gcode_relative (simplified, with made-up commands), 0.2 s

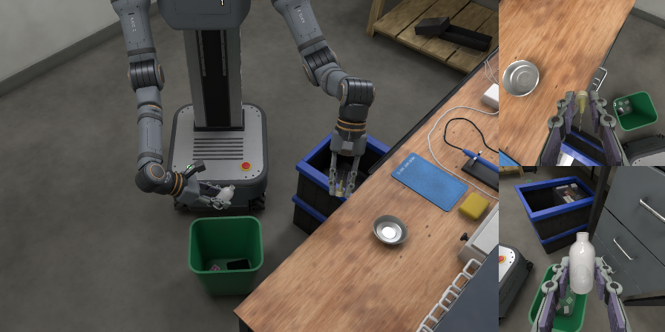R 553 49 619, -12 78 -61, 97 23 10, 33. L 669 346 825, 50 -9 -86, -25 -97 -4, 22. Camera 1312 126 1730, -62 0 -79, 1 100 -1

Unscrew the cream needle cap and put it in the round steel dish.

T1 G91 G1 X-10.5 Y-13.9 Z-11.4 A-5.1 B0.7 C0.4 S27.6
T2 G91 G1 X19.9 Y43.1 Z5.3 A-1.8 B-1.9 C4.9 S0.0
